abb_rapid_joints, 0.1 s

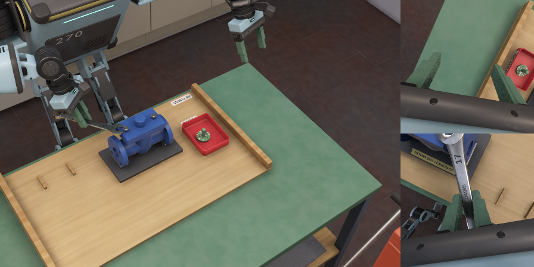R joints 136 55 -98 131 -92 71 39, 444 -168 155, 30 24 -92, 62 -78 1, 17. L joints 133 67 -85 112 -98 94 59, 519 371 226, 38 11 -92, 26 -97 -1, 80. Torso joints 394. Base. Camera 1468 -558 1341, -52 41 -75, 57 82 5
T_ROB_R: MoveAbsJ [135.7,54.6,-97.9,130.6,-92.0,70.7,39.2], vmax, fine, tool0;
T_ROB_R: g_MoveTo 17.2;
T_ROB_L: MoveAbsJ [133.1,66.6,-85.1,111.9,-97.6,94.0,58.6], vmax, fine, tool0;
T_ROB_L: g_MoveTo 80.0;
Set_torso [394.4];
Set_base [0.0,0.0,0.0];

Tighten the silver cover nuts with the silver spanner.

T_ROB_R: MoveAbsJ [135.5,53.2,-97.8,129.8,-92.3,70.7,39.8], vmax, fine, tool0;
T_ROB_R: g_MoveTo 0.0;
T_ROB_L: MoveAbsJ [133.0,66.6,-85.1,111.6,-97.7,93.9,58.4], vmax, fine, tool0;
